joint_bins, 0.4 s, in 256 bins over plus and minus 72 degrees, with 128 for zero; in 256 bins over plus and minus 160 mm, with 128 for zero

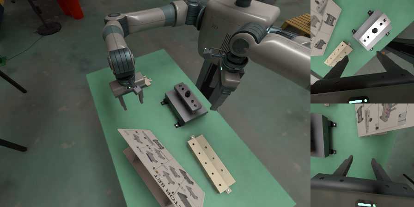R joints 92 27 -80 88 -89 101 -7, 658 -129 184, 0 0 -100, 93 -36 0, 72. L joints 111 38 -86 128 -66 92 -147, 427 139 259, 0 -1 -100, -85 -53 1, 110. Torso joints 692. Base. Camera 843 190 741, -39 -37 -84, -67 74 -1

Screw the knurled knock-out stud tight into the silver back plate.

done
